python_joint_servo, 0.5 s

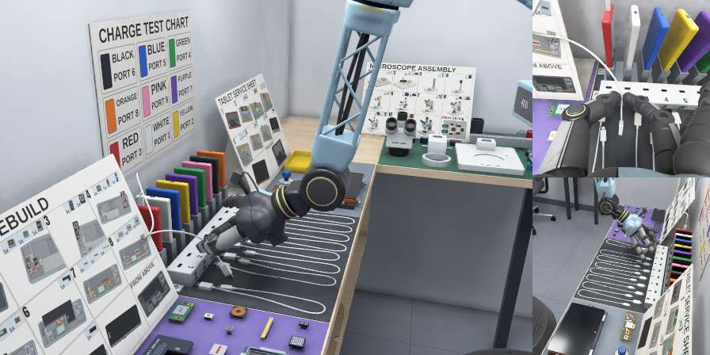R joints -27 61 -8 110 35 -45 90, 821 149 81, 81 -17 -56, -20 -98 1, 0, tips 0 -12 175, 30 125 157, 0 12 178, -30 124 158. Torso joints 602. Base. Camera 640 1054 574, 7 -93 -36, -100 -8 1
arm.servo_j([-0.467, 1.069, -0.136, 1.922, 0.615, -0.780, 1.568])
arm.gripper.move(0.000)
arm.move_thumb(0.000, -0.012, 0.175)
arm.move_index(0.030, 0.125, 0.157)
arm.move_middle(0.000, 0.012, 0.178)
arm.move_ring(-0.030, 0.124, 0.158)
torso.move(0.602)
base.move(0.000, 0.000, 0.000)

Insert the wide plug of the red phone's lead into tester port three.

arm.servo_j([-0.440, 1.109, -0.137, 1.856, 0.598, -0.757, 1.561])
arm.gripper.move(0.001)
arm.move_thumb(0.000, -0.011, 0.175)
arm.move_index(0.030, 0.124, 0.157)
arm.move_middle(0.000, 0.008, 0.177)
arm.move_ring(-0.030, 0.125, 0.157)
